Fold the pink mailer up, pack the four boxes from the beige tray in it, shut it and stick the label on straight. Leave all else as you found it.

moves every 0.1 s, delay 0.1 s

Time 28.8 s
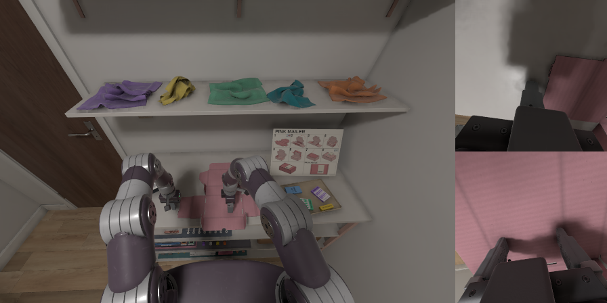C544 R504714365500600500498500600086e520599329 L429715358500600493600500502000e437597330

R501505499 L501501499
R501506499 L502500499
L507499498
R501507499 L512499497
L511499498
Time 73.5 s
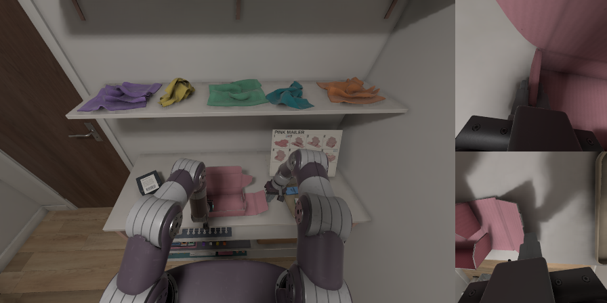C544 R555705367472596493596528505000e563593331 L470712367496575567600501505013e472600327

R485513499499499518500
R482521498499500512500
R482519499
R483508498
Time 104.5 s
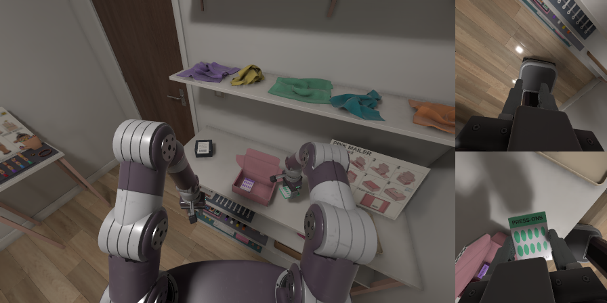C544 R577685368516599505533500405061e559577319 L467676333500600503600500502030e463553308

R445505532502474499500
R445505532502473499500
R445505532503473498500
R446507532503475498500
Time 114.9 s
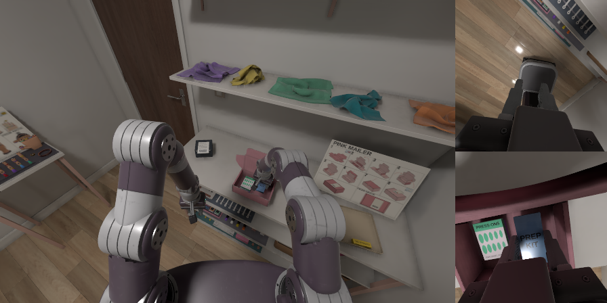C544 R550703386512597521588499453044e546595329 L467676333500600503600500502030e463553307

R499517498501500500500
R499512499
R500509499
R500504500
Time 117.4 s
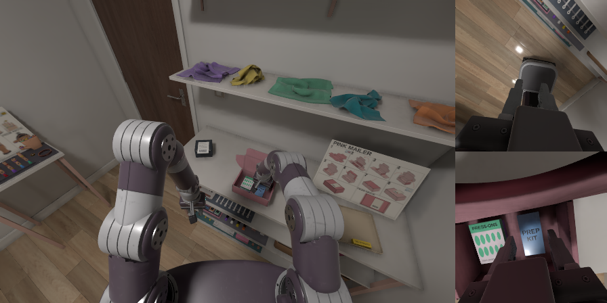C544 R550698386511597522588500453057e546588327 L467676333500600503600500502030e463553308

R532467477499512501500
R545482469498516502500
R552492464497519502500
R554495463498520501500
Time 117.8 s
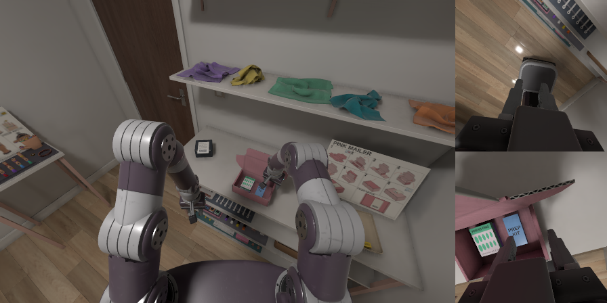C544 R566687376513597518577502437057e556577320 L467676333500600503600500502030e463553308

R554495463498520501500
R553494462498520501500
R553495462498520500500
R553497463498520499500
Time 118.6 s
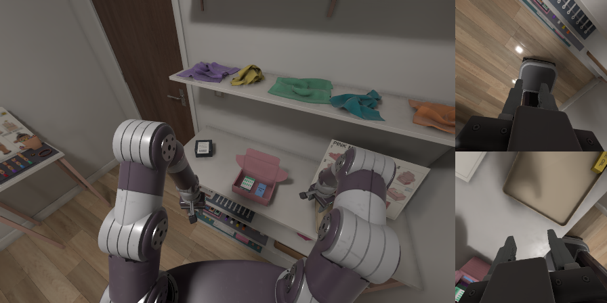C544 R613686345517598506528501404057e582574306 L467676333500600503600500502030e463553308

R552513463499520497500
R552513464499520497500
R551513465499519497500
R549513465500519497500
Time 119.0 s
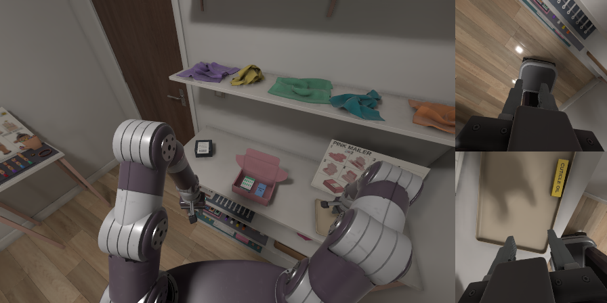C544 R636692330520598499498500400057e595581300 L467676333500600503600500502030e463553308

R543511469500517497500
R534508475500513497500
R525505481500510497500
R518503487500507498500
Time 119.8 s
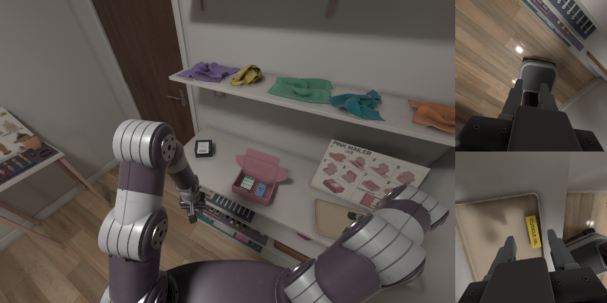C544 R658698315522597494471500404057e605590294 L467676333500600503600500502030e462553308

hold
hold
R499506499500500500460
R499514499499499500460
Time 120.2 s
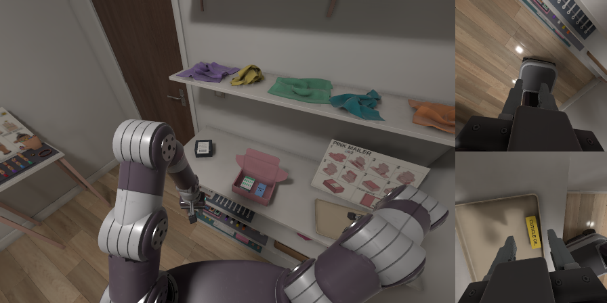C544 R658699315523597494471501404057e606591295 L467676333500600503600500502030e463553308

R499517498499499500460
R499515499500499499473
R498512499
R498509499
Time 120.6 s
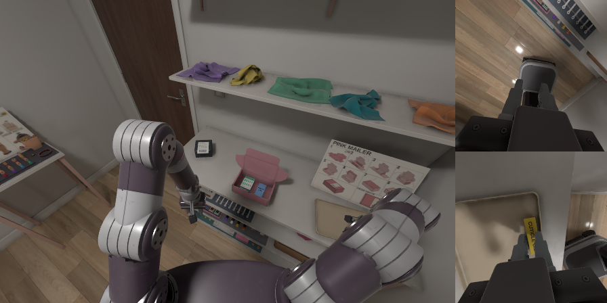C544 R657706315523597493472500404000e607597296 L467676333500600503600500502030e462553308

R499506499
R499504499
R499502499
hold
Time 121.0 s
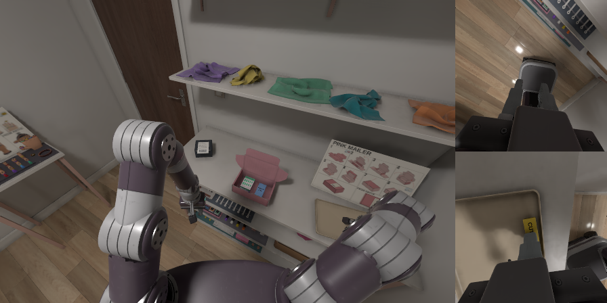C544 R658709315524597493472500404000e607598296 L467676333500600503600500502030e463553308

hold
R500501502
R501501506
R502501508
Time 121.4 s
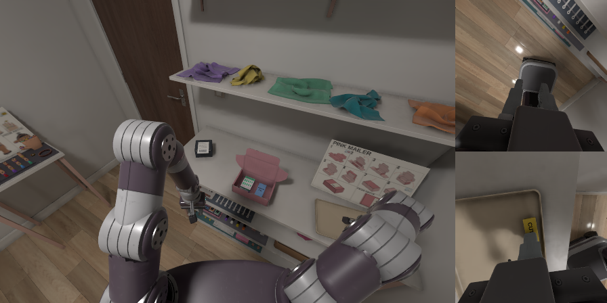C544 R658709316524597493472500404000e608599297 L467676334500600503600500502030e463553309

R502501509
R501501508
R501501507
R501501504
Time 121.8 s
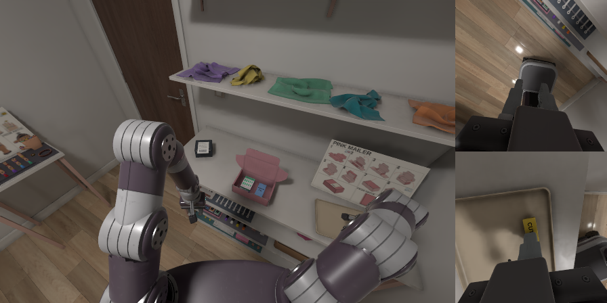C544 R659709320524597493472500404000e608601299 L467676334500600503600500502030e463553308

R500500501
R499497500
R499495500
R499495499
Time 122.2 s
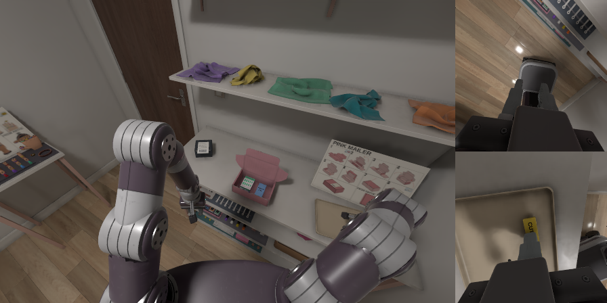C544 R659708321524597493472500404000e607600298 L467676333500600503600500502030e462553308

hold
hold
hold
R500492500500500500534
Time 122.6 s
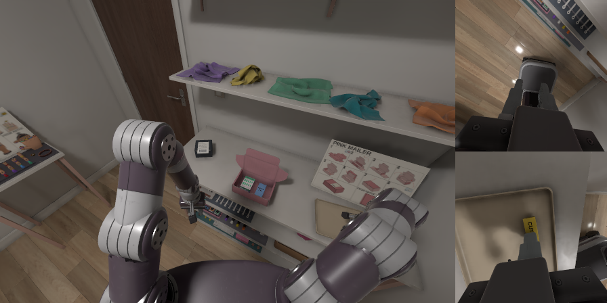C544 R659708320524597493472500404000e607600298 L467676333500600503600500502030e463553308

R499486499
R499484498
R498486497
R498491498
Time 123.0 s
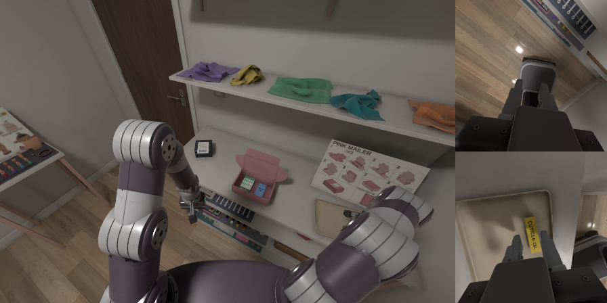C544 R659702320524597493472500404034e606595298 L467676333500600503600500502030e463553308

hold
hold
R500508500500499500500
R500516500500498500500
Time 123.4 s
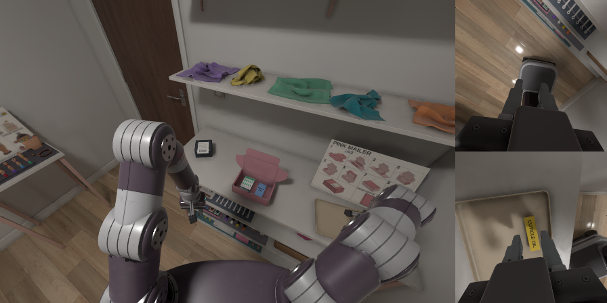C544 R659702320524597493472500404034e606594298 L467676333500600503600500502030e463553308

R500518500
R500516500
R499512499
R498508499
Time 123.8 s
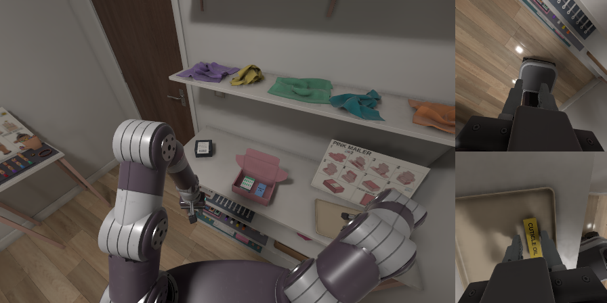C544 R659710320523597493474499403034e607602299 L467676333500600503600500502030e462553308

R499504499
hold
hold
hold
R499498499500500500483
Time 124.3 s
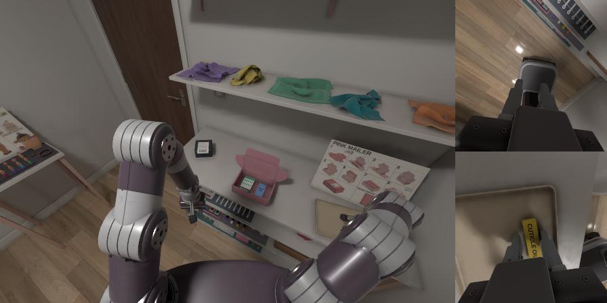C544 R659712320524597493474500403034e608603299 L467676333500600503600500502030e462553308

hold
hold
hold
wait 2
R499490499
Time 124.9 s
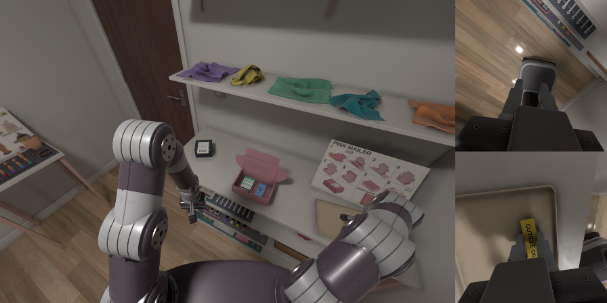C544 R659712320524597493474500403021e608603299 L467676333500600503600500502030e462553308

R499479500
R496469501500499500500
R490466504500496501500
R473474514500491502500
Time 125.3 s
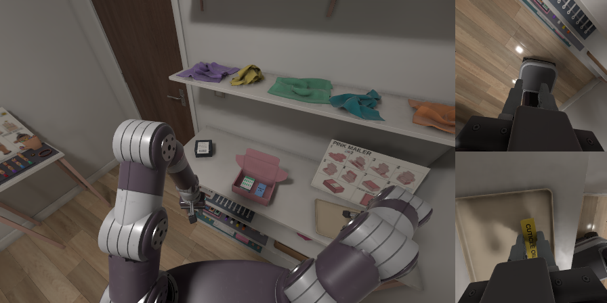C544 R657700321524597494477500403021e605593298 L467676333500600503600500502030e462553308

R457486525500485502500
R449493530499482503500
R448495531499482503500
R447495531500482503500
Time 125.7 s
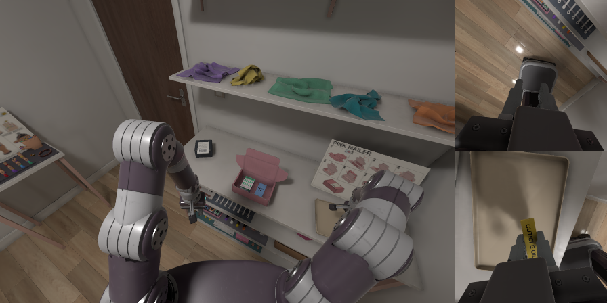C544 R640696332522597498498498400021e597586302 L467676333500600503600500502030e463553308

R447495530501482503500
R447495530501481502500
R447495530501481502500
R447495531500481502500
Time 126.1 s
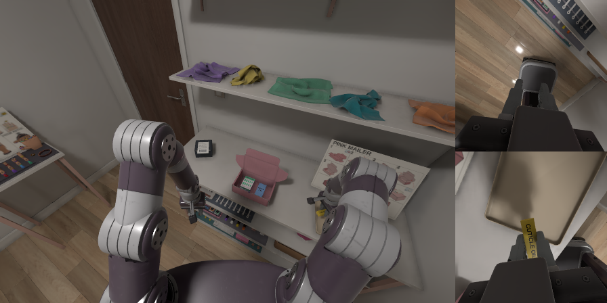C544 R617694346520598504525499403021e585582309 L467676333500600503600500502030e463553308

R447495531500482501500
R447496531501482501500
R447496530502481501500
R447495530501481501500
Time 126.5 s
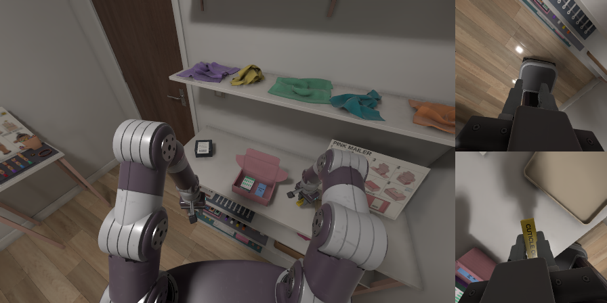C544 R592692361517598510554499416021e568579316 L467676333500600503600500502030e463553308

R447495531501481500500
R447495531502481500500
R447495531502482500500
R447495531502482500500
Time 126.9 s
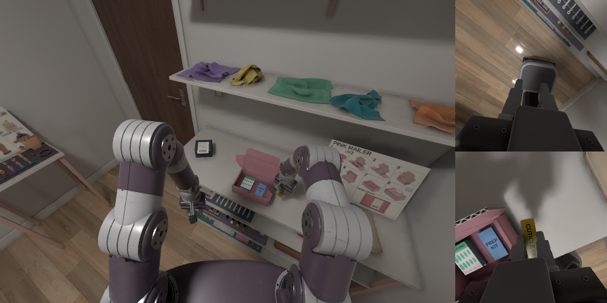C544 R569690375514598516575500434021e556580321 L467676333500600503600500502030e463553308

R450498529502482499500
R459511524502485499500
R470525518501489500500
R484532509501494500500
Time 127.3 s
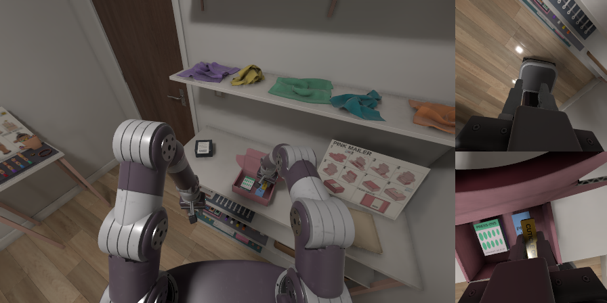C544 R553693384512597520587499450021e548584325 L467676333500600503600500502030e463553308

R495531502
R499524499
R500517499
R499513499
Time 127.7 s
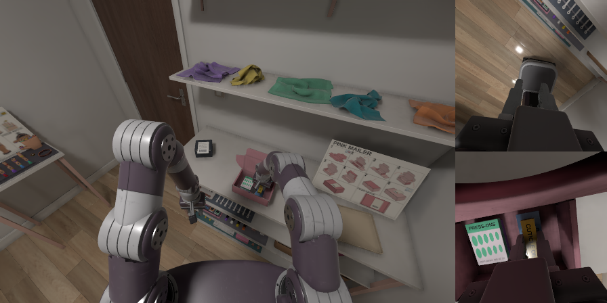C544 R550706386512597521588499453021e545597329 L467676333500600503600500502030e463553308

R499509499
R500504499
hold
hold
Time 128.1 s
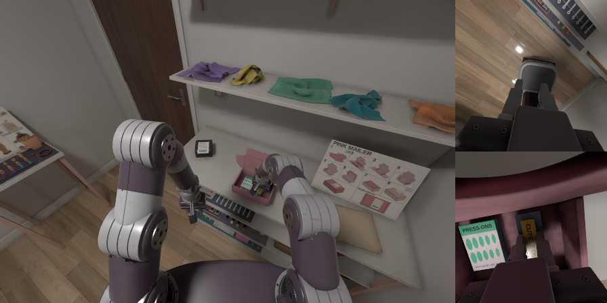C544 R550709386512597521588500453021e545599330 L467676333500600503600500502030e463553308

hold
R500500499500500500513
hold
hold
hold
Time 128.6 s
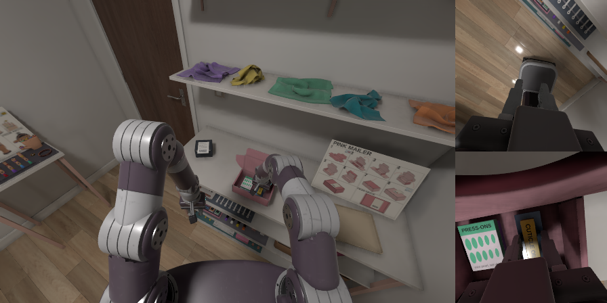C544 R550709386512597521588500453034e545599330 L467676333500600503600500502030e463553308

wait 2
R500497499
R500490499
R500481499
R500471499
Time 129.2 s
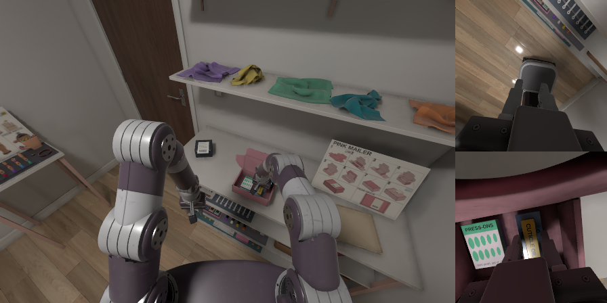C544 R550706386512597522588500453034e545597329 L467676333500600503600500502030e463553308

R500463497499499500500
R504459488499495500500
R510460477498490501500
R517468463498484501500
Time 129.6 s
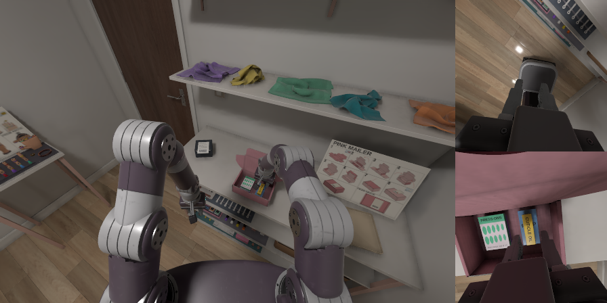C544 R552688381510597521592500461034e548580323 L467676333500600503600500502030e463553308

R522477453498479501500
R522482452498478500500
R520484457498480500500
R515487466498485500500
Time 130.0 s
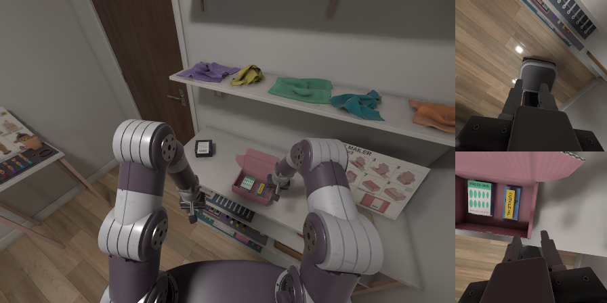C544 R560681364503597522599500488034e553568314 L467676333500600503600500502030e463553308

R511491474498489500500
R506495485499494500500
R502498495499498500500
hold
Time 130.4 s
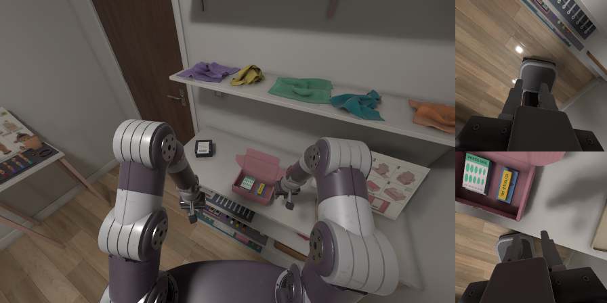C544 R564677355500598521600500501034e557562306 L467676333500600503600500502030e463553308

hold
hold
B504502492
B512507478
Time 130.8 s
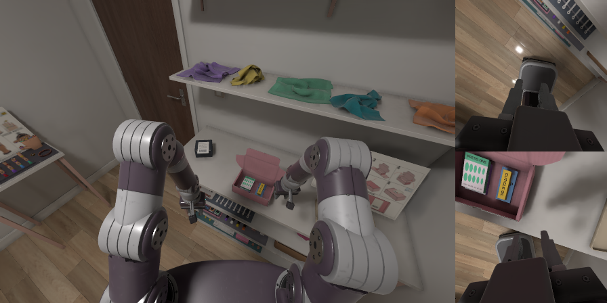C544 R564677356500598521600500501034e557562307 L467676334500600503600500502030e463553309

B520511464
B527514452
B532517441
B536519434
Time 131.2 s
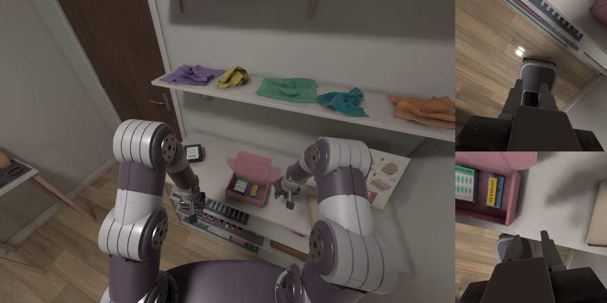C544 R564677356500598521600500501034e557563307 L467676334500600503600500502030e463553306

B538520430
B538519430
B536518434
B532517442
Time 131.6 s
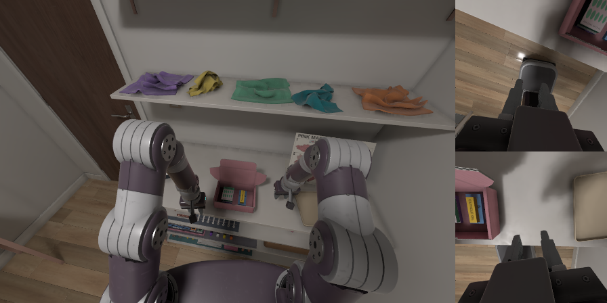C544 R564677355500598520600499501034e558562306 L468676333500600503600500502030e464553308

B527514452
B519510464
R501499497 B511506479
hold
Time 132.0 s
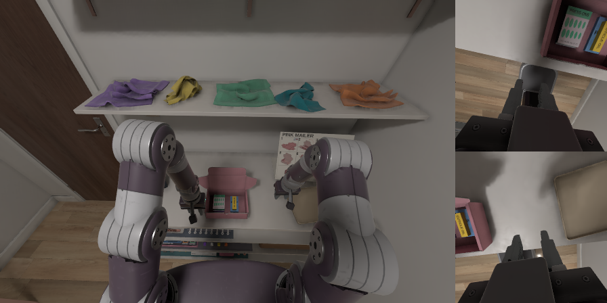C544 R564678354500598520600499501034e558562305 L468676332500600503600500502030e464553306

hold
hold
hold
hold
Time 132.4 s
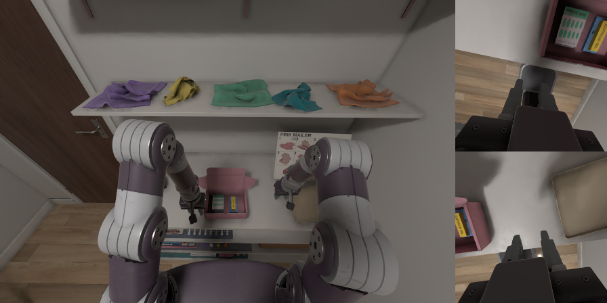C544 R564677355500598521600500501034e557562307 L467676333500600503600500502030e463553308

R492495503500495499514 L499495506500507500500
R484490505500489498500 L499490512500515501500
R476485508501482496500 L498486518500522501500
R470480512501477495500 L498484522500527501500
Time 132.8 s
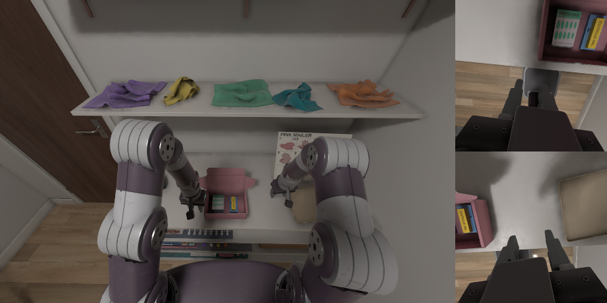C544 R560675357500598521599497513048e555561306 L467673337500600503599500486030e462552307

R461476515500472494500 L498482525499530501500
R455473518501467493500 L498481527499531501500
R452472519501465493500 L498482528500532501500
R452471519501465493500 L498485528500532501500
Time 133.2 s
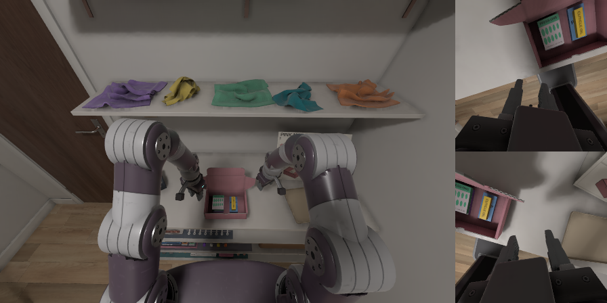C544 R539663365501598522579486560048e544557304 L466665350500600502579501438030e461552307

R452471519500465493500 L499492529500532501500
R452471519500465493500 L499499530500532501500
R454473519501466493500 L498504531500532500500
R458475517501469494500 L498506531500531500500
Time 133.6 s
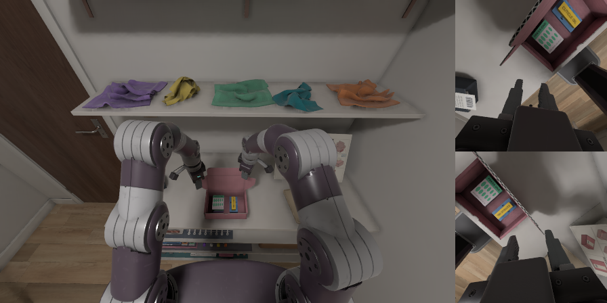C544 R519650374501597523536478591048e535556305 L466664364500600500540500408030e460558314

R466479513500475495500 L499506527500527501500
R475484509500481496500 L499505521501522501500
R483489506501486498500 L500504516501517500500
R488492503501491499500 L500502511500512500500
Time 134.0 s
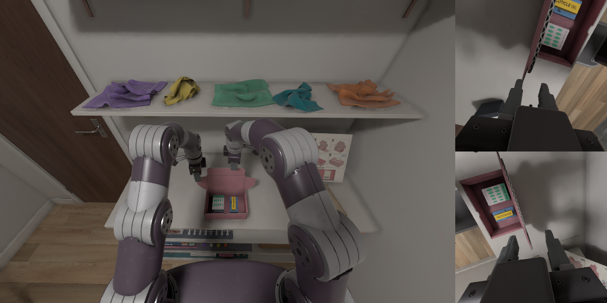C544 R507643378500597523504477597048e530557306 L465666374500600499506499400030e460565320

R493495502501495499500 L500501506500507500500
L500500501501502500500
hold
R501499498
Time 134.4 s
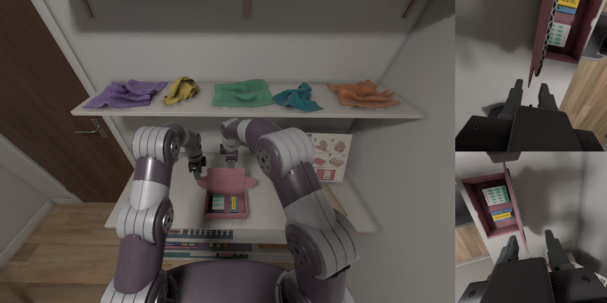C544 R505642379500597524499476597048e529558306 L465667376500600500500500400030e460566321

L501499499
hold
R501500499
R502500499
hold
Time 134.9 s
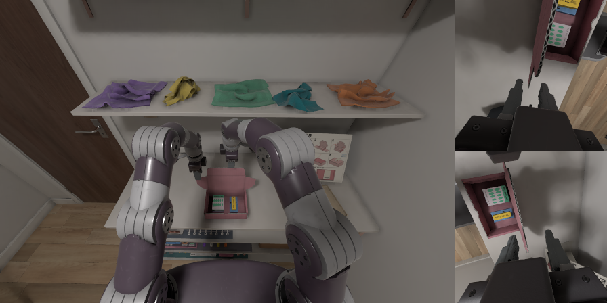C544 R505642379500597524500476597048e529558306 L465667376500600500500500400030e460566321

hold
hold
L499506499
L499513499
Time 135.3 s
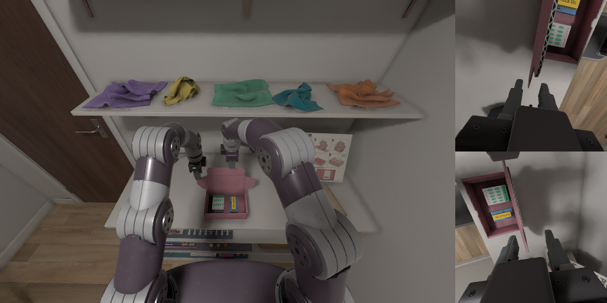C544 R505642379500597524500476597048e529558306 L465667376500600500500500400030e460566321

R500499499 L499516499
L500515500
L500512499
L500509499
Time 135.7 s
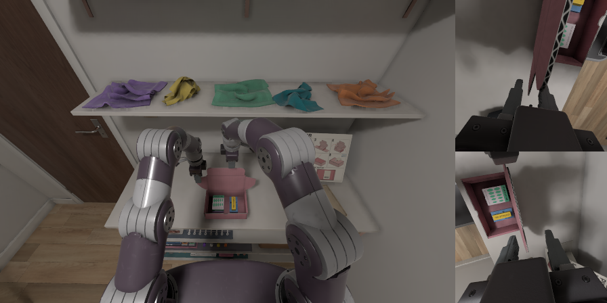C544 R505642379500597524500476597048e529558306 L465675376500600500500500400030e460571324

L500505499
hold
hold
hold
R499498501 L500499499500501500470
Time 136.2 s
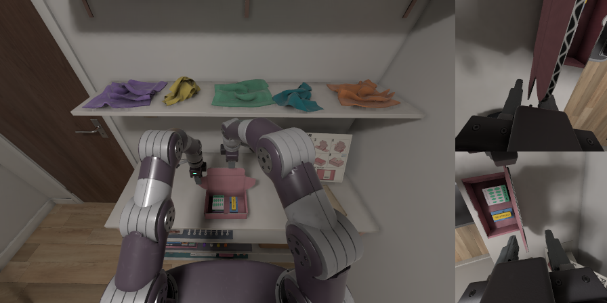C544 R505642379500597524500476597048e529558306 L465676376500600500500500400030e460571325

R498498502500501501500
L500499498501500500500
R500500499 L501499498502500500500
R500501496499500500500 L501499494507500500500
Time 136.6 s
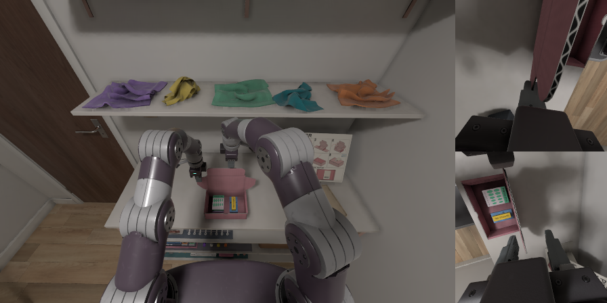C544 R505642380500597524501476597048e529558307 L465676376500600500499500400002e460571325

R500504493498500500500 L500500489513500500500
R500509489498500500500 L499501486516500500500
R500515486498500500500 L499502486517500500500
R500519484497500500500 L501502486516501498500
